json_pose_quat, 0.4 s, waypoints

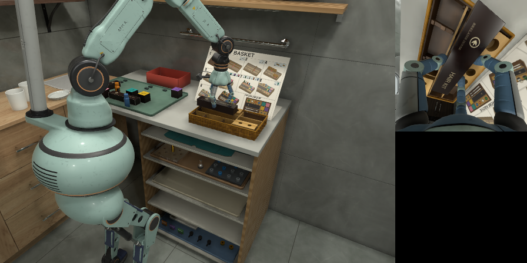R 407 -290 919, 1 1 -100, 100 -5 0, 53, tips 0 -38 147, 28 17 146, -28 17 146. Base. Camera -613 -717 1390, 77 40 -50, 47 -88 2
{"arm": {"position": [0.407, -0.290, 0.919], "rotation": [0.002, -0.724, -0.690, -0.005], "gripper": 0.053, "thumb": [0.000, -0.038, 0.147], "index": [0.028, 0.017, 0.146], "middle": [-0.028, 0.017, 0.146]}, "base": [0.000, 0.000, 0.000]}

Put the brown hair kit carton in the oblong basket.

{"arm": {"position": [0.407, -0.297, 0.919], "rotation": [0.001, -0.711, -0.703, -0.003], "gripper": 0.037, "thumb": [0.000, -0.029, 0.145], "index": [0.027, 0.012, 0.145], "middle": [-0.028, 0.011, 0.145]}}
